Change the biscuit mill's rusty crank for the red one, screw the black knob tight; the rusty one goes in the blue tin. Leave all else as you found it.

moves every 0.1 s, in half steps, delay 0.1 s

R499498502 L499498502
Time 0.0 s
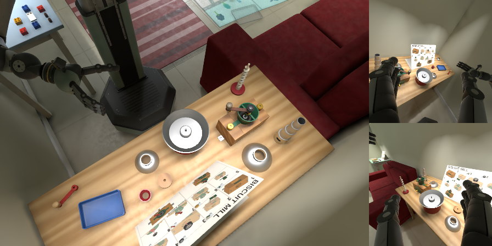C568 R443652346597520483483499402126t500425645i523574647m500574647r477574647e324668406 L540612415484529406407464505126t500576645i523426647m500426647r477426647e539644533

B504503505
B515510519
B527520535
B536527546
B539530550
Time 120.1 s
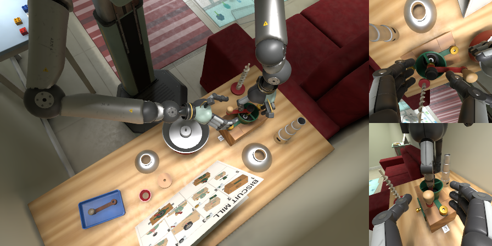C568 R544694348593531519519500402079t500451645i523547646m500548646r477547647e407638328 L566693350500600500400500494070t500543645i523458647m500455647r477459647e552590420

Lm500498500
hold
hold
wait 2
L498484504
L499466506
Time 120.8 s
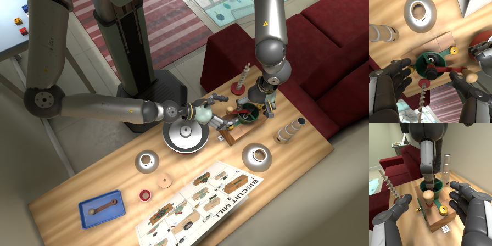C568 R544694348593531519519500402079t500451645i523547646m500548646r477547647e407638328 L566693350500600500400500494080t500549645i523452647m500451647r477453647e552590420

R490494500 L504444515495496496500
R479490499 L508432530488490494500
R466486498 L516436551479480489500e576450588
R456484499 L520450565469474483500e588468611
R449476496 L523458573464472482500
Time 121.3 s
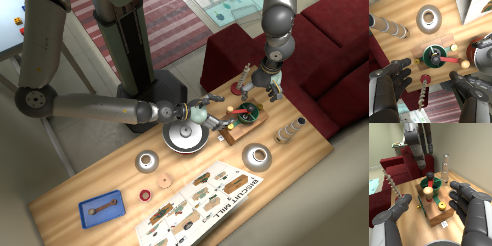C568 R538692347593531518519500402079t500451645i523548646m500548646r477547647e403636328 L568679357508599488402506483080t500550645i523452647m500451647r477452647e562578432

R445466494 L522460574461472485500
R450460493 L520464568462474486500
R460458498 L515470559467478490500
R474464500 L511476544476484496500
R487476500 L509486528485490497500
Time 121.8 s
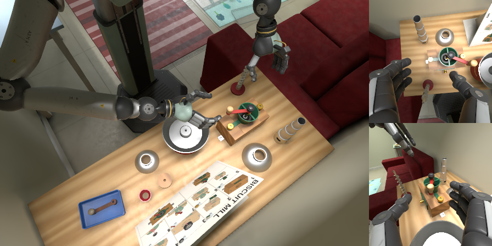C568 R525683345593531518519500402079t500451645i523548646m500548646r477547647e389628328 L574668374527588460410508457080t500550645i523452647m500451647r477452647e579574464

R494488499 L505494514493496498500
hold
L498498501500500500500
hold
L498498504
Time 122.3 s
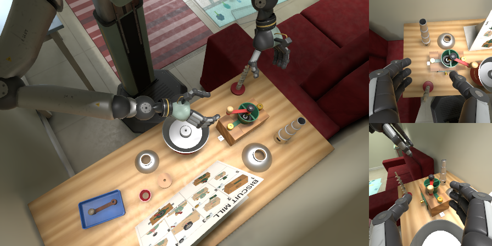C568 R524681344593531519519500402079t500451645i523548646m500548646r477547647e387626328 L575667376529585457411507454080t500550645i523452647m500451647r477452647e581574470

hold
hold
R500498503
hold
hold
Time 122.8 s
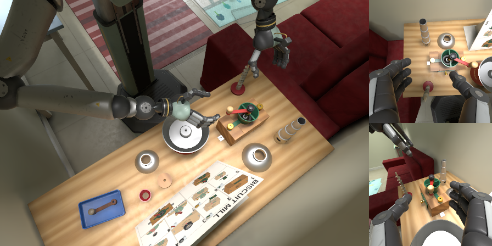C568 R524681345593531519519500402079t500451645i523548646m500548646r477547647e387626328 L575667376529585457411507454080t500550645i523452647m500451647r477452647e581574470

hold
hold
hold
hold
hold
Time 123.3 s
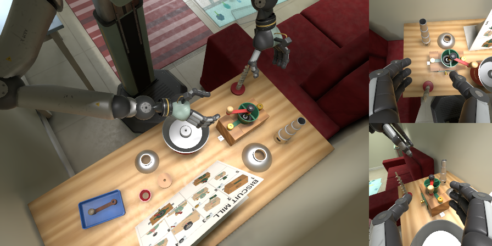C568 R524681345593531519519500402079t500451645i523548646m500548646r477547647e387626328 L575667376529585457411507454080t500550645i523452647m500451647r477452647e581574470

done
